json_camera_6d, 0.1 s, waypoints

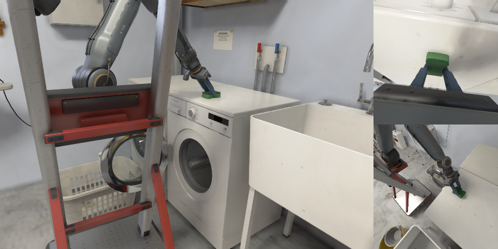R 140 -186 1448, 50 63 59, -56 -29 78, 46. Camera 1167, 3 -95 -32
{"arm": {"position": [0.140, -0.186, 1.448], "rotation": [-0.659, 0.722, -0.210, -0.562, -0.286, 0.776], "gripper": 0.046}}

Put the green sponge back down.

{"arm": {"position": [0.141, -0.185, 1.448], "rotation": [-0.660, 0.721, -0.210, -0.561, -0.286, 0.777], "gripper": 0.086}}
